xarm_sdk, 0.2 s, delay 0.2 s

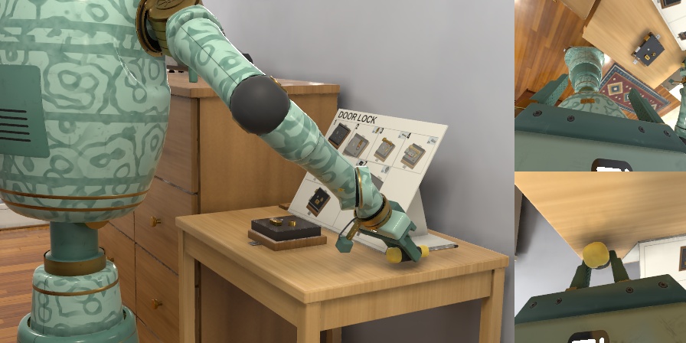R 279 -621 828, 65 -28 -70, 40 92 1, 33. L 331 -19 1143, -12 -16 -98, -16 -97 18, 110. Base. Camera -1076 -1072 1237, 85 50 -18, 51 -86 1
right.set_servo_cartesian([279.4, -620.8, 827.7, 179.3, 45.4, 155.8])
right.set_gripper_position(253)
left.set_servo_cartesian([330.6, -19.1, 1142.9, 169.7, 5.2, -10.3])
left.set_gripper_position(850)
base.move(0.0, 0.0, 0.0)

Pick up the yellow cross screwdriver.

right.set_servo_cartesian([277.6, -622.3, 907.2, 179.3, 39.5, 150.6])
right.set_gripper_position(0)
left.set_servo_cartesian([330.6, -18.7, 1143.0, 169.7, 5.2, -10.3])
